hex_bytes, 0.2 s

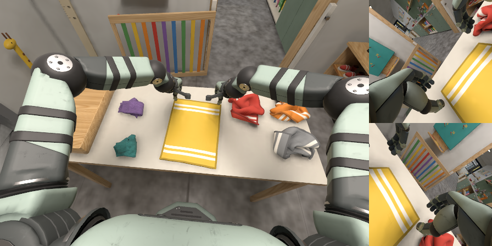R 150 570 484, -1 100 4, -4 -4 100, 39, tips 13 14 104, 17 65 106, 3 66 105, -10 66 102. L -32 567 503, 1 100 4, -24 4 -97, 39, tips 13 -13 104, 18 -65 105, 3 -65 105, -10 -65 102. Base. Head 5 58. Camera 687, 0 85 53, 100 0 0

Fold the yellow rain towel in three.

7F183E9417FD7FE88A90A8007F78008008098008008008008008008007F67869517FE7FE7E490480080A80080080D800800800800800800800800800800800800
